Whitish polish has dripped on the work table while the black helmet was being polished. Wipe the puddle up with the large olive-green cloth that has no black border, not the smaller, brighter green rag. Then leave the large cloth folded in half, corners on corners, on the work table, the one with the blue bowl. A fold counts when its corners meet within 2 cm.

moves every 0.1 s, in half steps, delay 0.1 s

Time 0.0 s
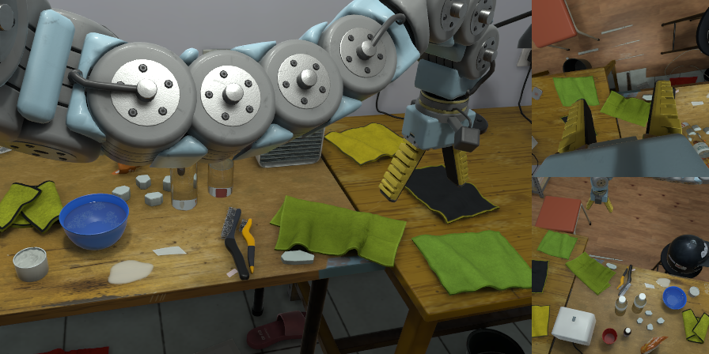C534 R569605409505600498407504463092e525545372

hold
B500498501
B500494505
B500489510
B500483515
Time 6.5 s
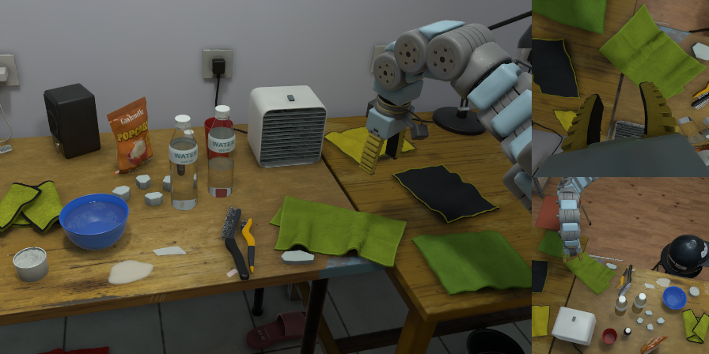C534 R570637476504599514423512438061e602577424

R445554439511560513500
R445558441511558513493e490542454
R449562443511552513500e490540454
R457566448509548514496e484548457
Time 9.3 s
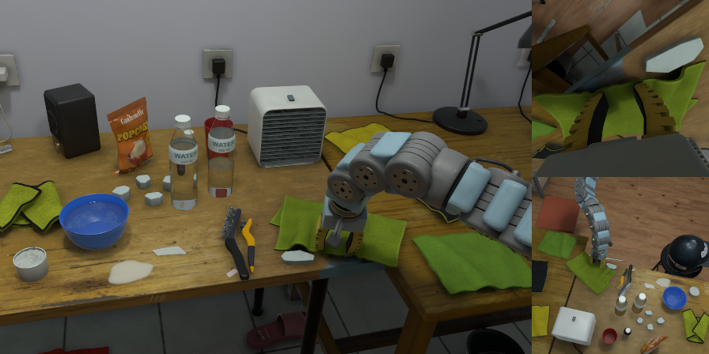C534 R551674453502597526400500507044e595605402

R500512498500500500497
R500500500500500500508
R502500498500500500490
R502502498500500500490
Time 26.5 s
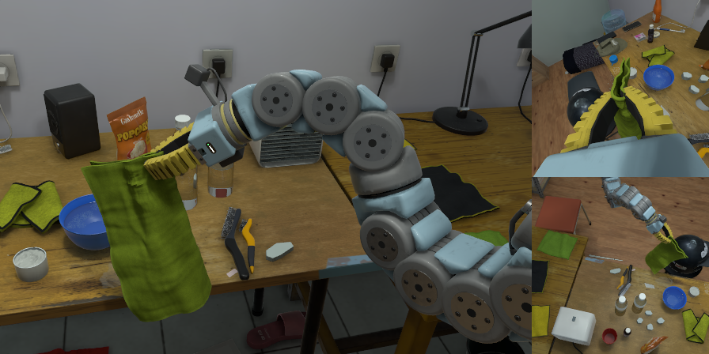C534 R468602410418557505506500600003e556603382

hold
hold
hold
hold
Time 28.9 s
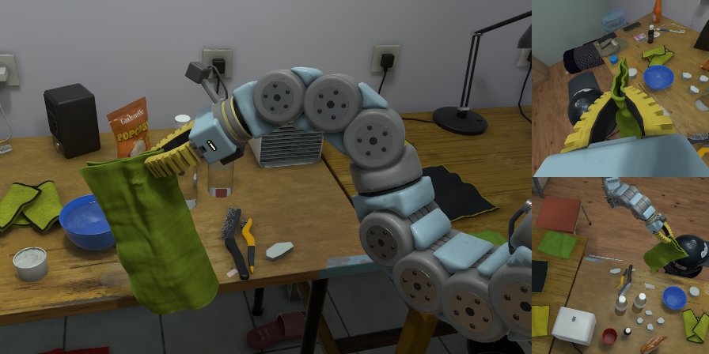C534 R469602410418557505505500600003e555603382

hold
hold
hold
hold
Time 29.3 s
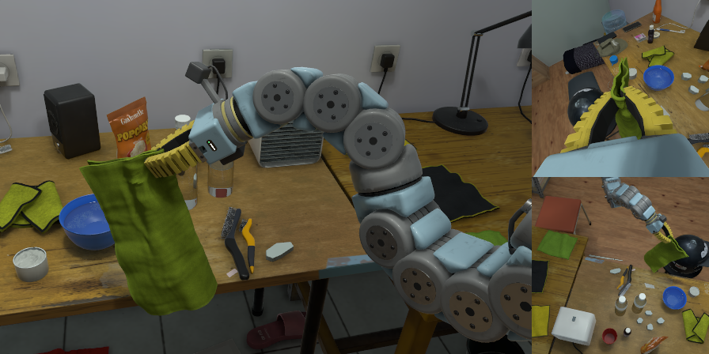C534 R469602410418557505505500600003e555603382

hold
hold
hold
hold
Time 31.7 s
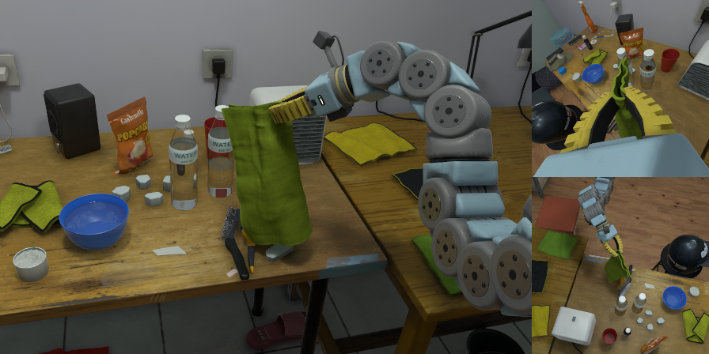C534 R516602461426557535543501590003e580603398

R521508519500506498500
R508504508
hold
hold
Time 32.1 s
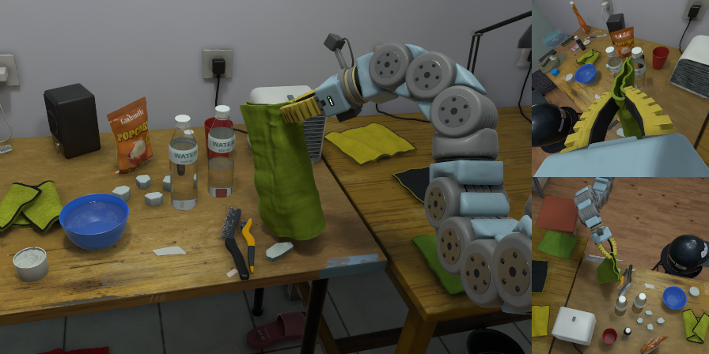C534 R520604464427558537546500589003e582603399

hold
hold
hold
hold
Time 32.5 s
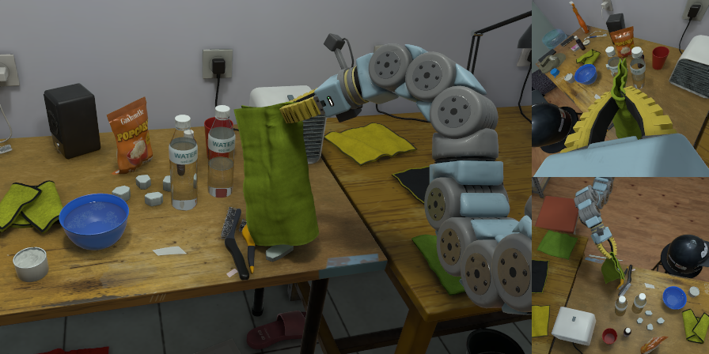C534 R520604464427558537546500589003e582603399

hold
hold
hold
hold
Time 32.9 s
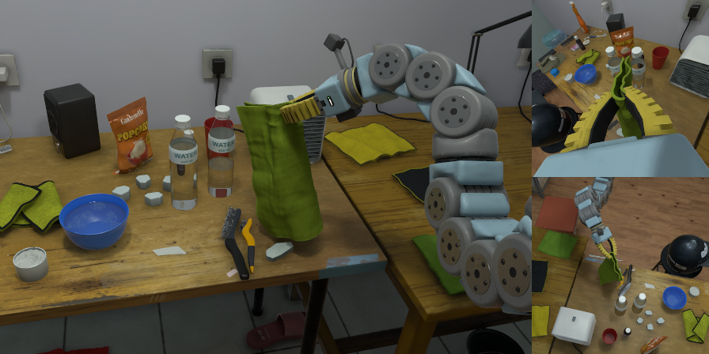C534 R520604464427558537546500589003e582603399

R502500502
R506508504
R513516509
R523530519
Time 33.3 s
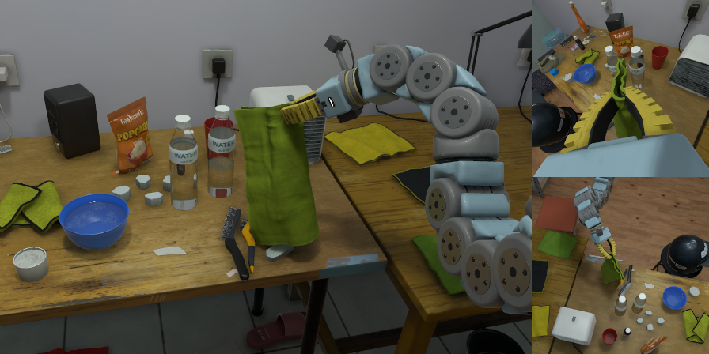C534 R521605465427558537546500589003e583604399

R532542530e532516506
R542552542e541518512
R549556552e541516518
R551556557
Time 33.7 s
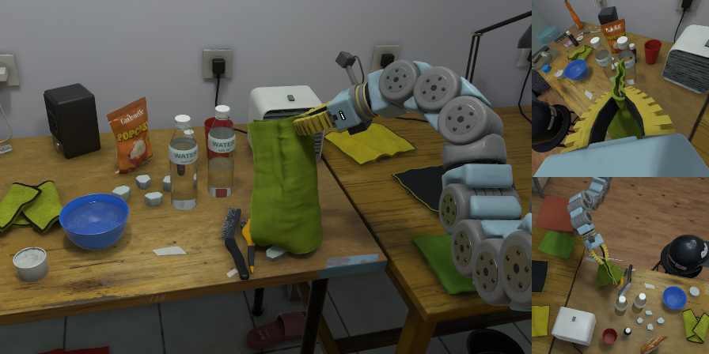C534 R528615473427558537546501589003e589607401

R553558561502502500500
R551560559502504500500
R549564556500506498500
R547568554500508496500
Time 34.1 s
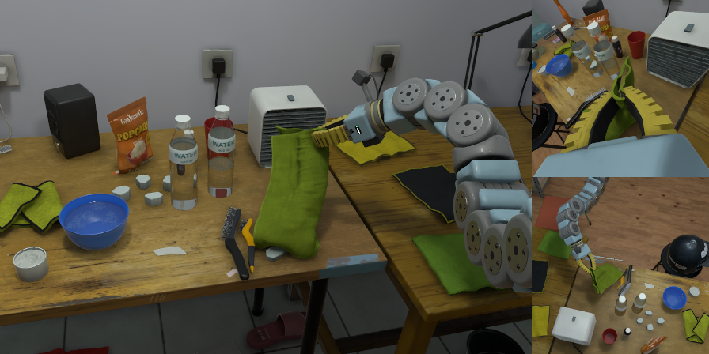C534 R540629485427558538546501589003e596609407

R547570552500510496500
R547570552500512496500
R547572552500512496500
R545574552500510496500
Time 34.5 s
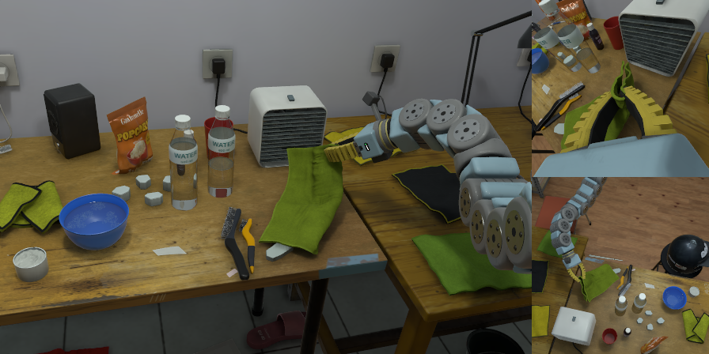C534 R550645497431559541552501586003e601611413

R545572552500510496500
R543568550500512496500
R538566544498512494500
R530556538498512492500
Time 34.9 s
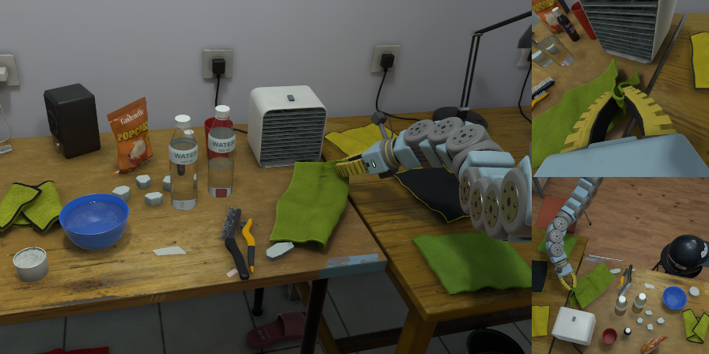C534 R559661507435561545558501582003e603611421

R524546531498510494500
R515532519498508494500
R509520512
hold
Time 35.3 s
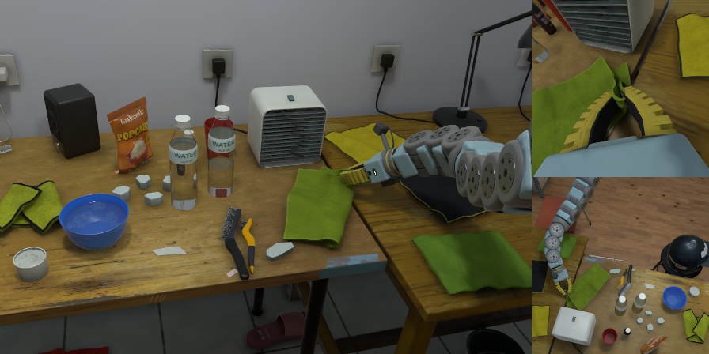C534 R564670513440564548562500578003e603609428

R502502502500502498500
hold
hold
hold
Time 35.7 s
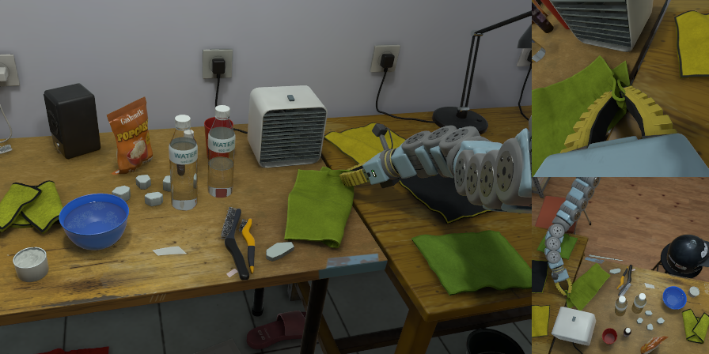C534 R564671513440564548563500578003e603608429

R498492496
R493480490500498502500
R485466481502492504500
R478452471502488504500
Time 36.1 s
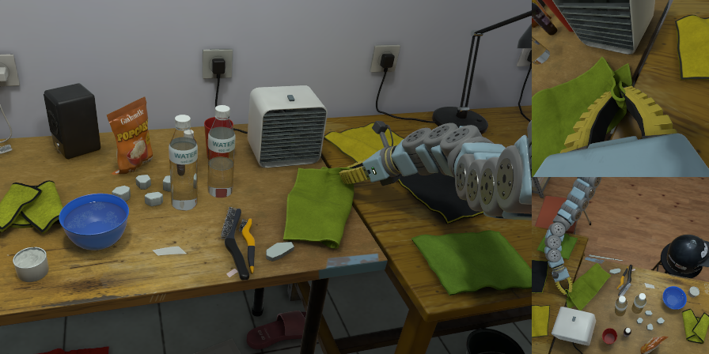C534 R563667512439564548562500579003e603609427

R468440462502484504500
R460430458502480506500
R454428454502478506500
R451426452502476506500
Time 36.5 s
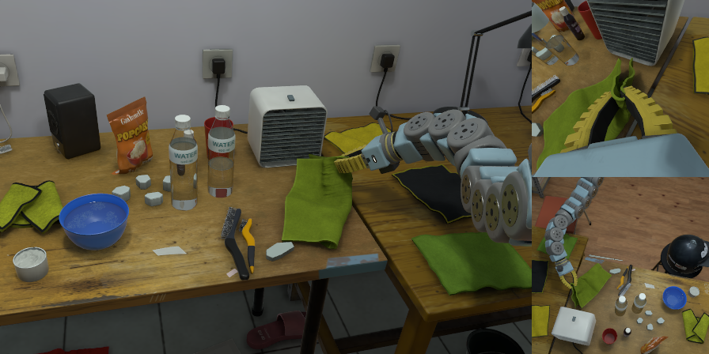C534 R556654503433562541552500585003e603610420

R450424455500476506500
R450428455500476504500
R449428453500474504500
R449428451500474506500
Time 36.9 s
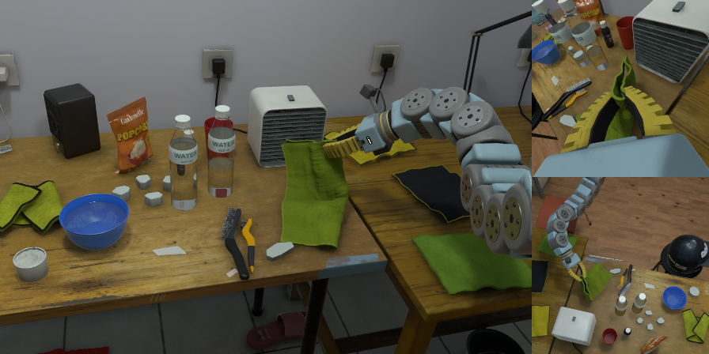C534 R545638493426560530537499593003e602608418

R449428451500474504500
R449430449500472502500
R447432449500470504500
R447438445498468504500e483472523
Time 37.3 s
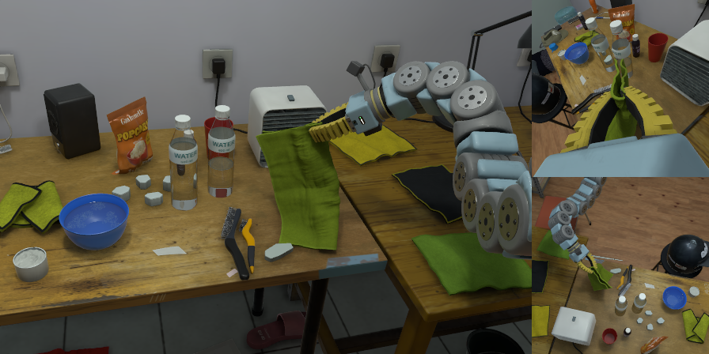C534 R534622482420558516519499598003e598604418

R445438441498466502500e492466530
R445438443498466500500e498462534
R451446446498468500500e498464534
R460454454500472502500e496466530
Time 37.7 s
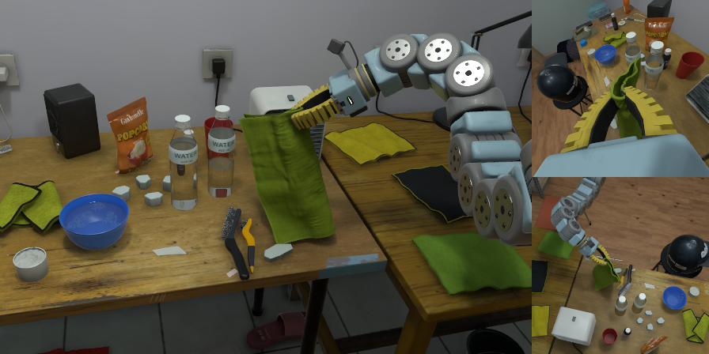C534 R523609469419558497496500600003e596597423

R472466469500480502500e495474522
R483478481498488500500e495482516
R491490490498494500500
hold
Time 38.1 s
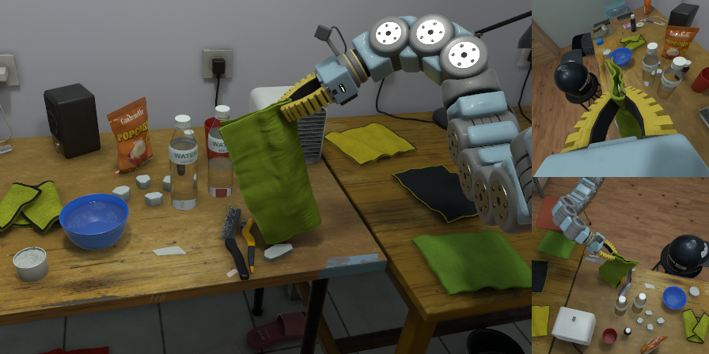C534 R517603463420558487484500599003e595591428

R500500500
hold
hold
hold
